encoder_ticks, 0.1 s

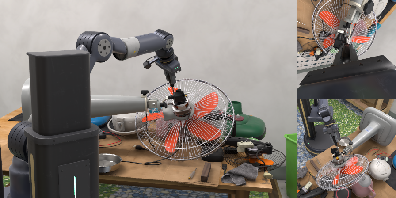R joints 78 48 37 16 61 7, 261 -686 369, 36 -50 -79, 93 11 35, 21. Torso joints 321. Camera -1120 416 683, 79 -57 -22, -58 -82 1
2937,2590,2466,2235,2744,2132,21,321

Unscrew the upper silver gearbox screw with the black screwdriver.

2937,2589,2469,2233,2745,2470,0,321
